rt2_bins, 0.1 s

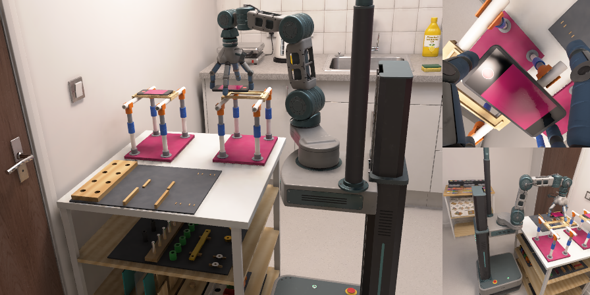R 434 -264 1111, 1 0 -100, 100 1 1, 142, tips 0 -79 158, 98 0 156, 0 82 159, -109 0 150. Base. Camera -64 1465 1578, 28 -88 -38, -96 -29 -6

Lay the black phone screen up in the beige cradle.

0 120 115 125 128 128 128 53 128 128 128 128 128 128 128 128 128 128 128 128 128 128 128
